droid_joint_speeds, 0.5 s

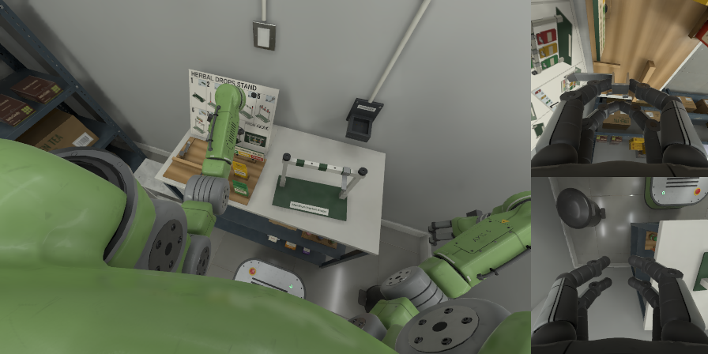R joints 40 -15 73 53 122 145 -7, 400 -465 149, 0 0 -100, 0 100 0, 25, tips 18 -20 147, 18 20 147, -18 21 147, -18 -20 146. L joints 11 0 60 47 108 128 122, 530 398 151, -4 43 -90, -99 -11 -1, 16, tips 19 17 146, 18 -15 146, -18 -5 145, -18 5 145. Torso joints 800. Base. Head 19 61. Camera 95 21 789, 46 16 -87, 33 -94 0

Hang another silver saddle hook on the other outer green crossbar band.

[0.00, 0.00, 0.00, 0.00, 0.00, 0.00, 0.00, 0.80, 0.000, 0.000, 0.000, 0.000, 0.000, 0.000, 0.000, 0.000, 0.000, 0.000, 0.000, 0.000, -0.41, -0.13, 0.34, -0.01, -0.24, 0.34, -0.36, 0.99, 0.000, 0.000, 0.000, 0.000, 0.000, 0.000, 0.000, 0.000, 0.000, 0.000, 0.000, 0.000, 0.000, 0.000, 0.000, 0.000, 0.00, 0.00]
